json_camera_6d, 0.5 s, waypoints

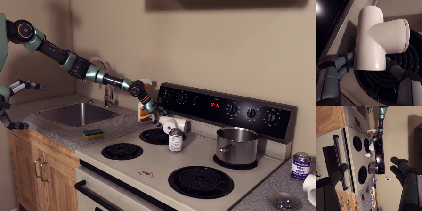R -377 3 891, 43 13 89, 31 -95 -1, 100, tips 0 -59 145, 12 57 147, -12 58 147. L 29 89 1636, 59 76 27, -33 54 -78, 63, tips 0 42 145, 12 -39 146, -12 -38 146. Camera 584, 1 -96 -26
{"right": {"position": [-0.377, 0.003, 0.891], "rotation": [-0.848, -0.286, 0.446, 0.313, -0.950, -0.013], "gripper": 0.100, "thumb": [0.000, -0.059, 0.145], "index": [0.012, 0.057, 0.147], "middle": [-0.012, 0.058, 0.147]}, "left": {"position": [0.029, 0.089, 1.636], "rotation": [0.732, -0.373, -0.570, -0.331, 0.536, -0.776], "gripper": 0.063, "thumb": [0.000, 0.042, 0.145], "index": [0.012, -0.039, 0.146], "middle": [-0.012, -0.038, 0.146]}}

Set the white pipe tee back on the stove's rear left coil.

{"right": {"position": [-0.378, 0.003, 0.891], "rotation": [-0.848, -0.286, 0.447, 0.313, -0.950, -0.013], "gripper": 0.100, "thumb": [0.000, -0.059, 0.145], "index": [0.012, 0.057, 0.146], "middle": [-0.012, 0.058, 0.147]}, "left": {"position": [0.026, 0.096, 1.639], "rotation": [0.694, -0.434, -0.575, -0.320, 0.530, -0.785], "gripper": 0.048, "thumb": [0.000, 0.007, 0.135], "index": [0.012, -0.009, 0.139], "middle": [-0.012, -0.009, 0.139]}}
